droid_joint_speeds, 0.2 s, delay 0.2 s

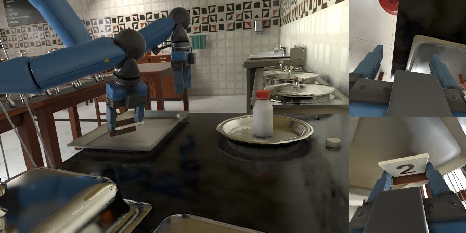R joints -30 22 81 23 -110 76, 435 84 51, -30 26 -92, -64 -77 0, 69. L joints 16 22 93 0 -115 -16, 538 344 103, 0 0 -100, 0 -100 0, 94. Torso joints 682. Camera 794 -576 259, -30 92 -26, 95 29 -7

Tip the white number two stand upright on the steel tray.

[-0.30, -0.07, 0.26, -0.64, -0.02, -0.24, 0.37, 0.00, 0.00, 0.00, 0.00, 0.00, 0.00, 0.00, 0.000]
